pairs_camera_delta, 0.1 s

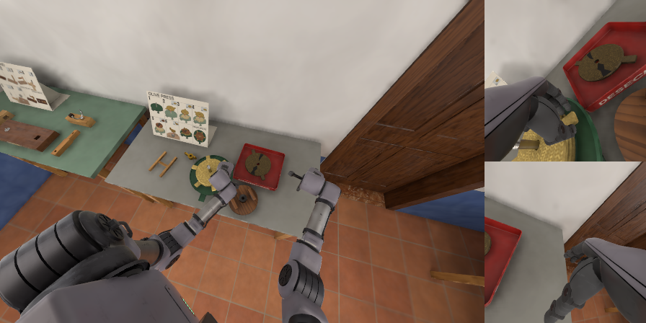R 314 97 816, 0 48 88, 66 -66 36, 96, tips 15 -12 123, 26 105 124, 5 106 125, -16 106 122, -40 102 103. L -82 75 917, -14 42 90, -27 85 -44, 27, tips 15 -24 124, 22 -66 125, 5 -66 126, -12 -43 56, -28 -40 51. Base. Camera 948, 0 -48 -88

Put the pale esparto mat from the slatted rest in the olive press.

R: position x=+0 y=+0 z=+0 | L: position x=+11 y=+4 z=-25 rotation rx=-1.5 ry=+4.0 rz=-1.6 grip=+16 thumb thumb_x=+0 thumb_y=+8 thumb_z=+0 index index_x=+1 index_y=-10 index_z=+0 middle middle_x=+0 middle_y=-10 middle_z=+0 ring ring_x=+0 ring_y=+1 ring_z=+4 little little_x=+0 little_y=+1 little_z=+4
